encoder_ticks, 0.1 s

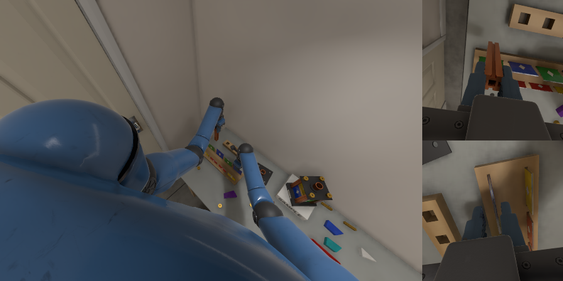R joints -34 26 57 0 -84 140, 496 69 88, 0 0 -100, -96 26 0, 23. L joints 10 30 71 1 -99 -25, 618 303 204, 5 -1 -100, -26 -97 0, 21. Torso joints 831. Base. Camera 93 37 945, 48 28 -83, 51 -86 0
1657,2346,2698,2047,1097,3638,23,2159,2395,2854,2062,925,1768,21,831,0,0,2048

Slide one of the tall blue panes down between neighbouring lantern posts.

1657,2349,2682,2047,1113,3637,23,2159,2394,2856,2062,924,1768,0,831,0,0,2048
